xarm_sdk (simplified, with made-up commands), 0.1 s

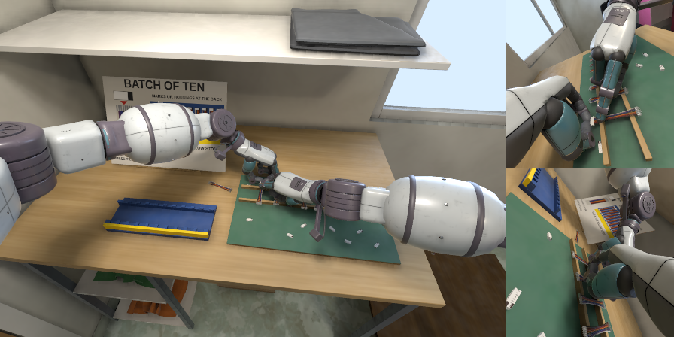R 681 -104 18, 45 -1 -89, 54 80 26, 0, tips 45 96 117, 41 135 150, 7 49 80. L 743 -35 7, -13 -8 -99, -11 99 -7, 0, tips 22 -50 132, 28 -65 135, 9 -55 79. Base. Head 0 46. Camera 199 -1 632, 70 0 -71, 0 -100 0
right.set_servo_cartesian([680.6, -103.6, 18.4, 163.6, 21.5, 139.5])
right.set_gripper_position(0)
right.move_thumb(44.5, 95.9, 117.2)
right.move_index(41.0, 135.0, 149.9)
right.move_middle(7.4, 49.5, 80.0)
left.set_servo_cartesian([743.3, -34.9, 7.4, -176.1, -7.8, -174.2])
left.set_gripper_position(0)
left.move_thumb(22.2, -50.1, 132.4)
left.move_index(27.8, -64.8, 135.4)
left.move_middle(9.0, -55.4, 79.1)
base.move(0.0, 0.0, 0.0)
head.move(-0.1, 45.7)

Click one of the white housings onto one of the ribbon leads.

right.set_servo_cartesian([682.6, -107.9, -1.1, 169.3, 22.7, 140.4])
right.move_thumb(44.6, 95.7, 116.9)
right.move_index(43.0, 117.0, 154.9)
right.move_middle(7.4, 49.5, 79.9)
left.set_servo_cartesian([740.9, -34.7, 4.2, -176.1, -7.8, -174.5])
left.move_thumb(24.9, -54.8, 130.2)
left.move_index(28.7, -58.6, 132.2)
left.move_middle(9.0, -55.5, 79.0)
base.move(0.0, 0.1, 0.0)
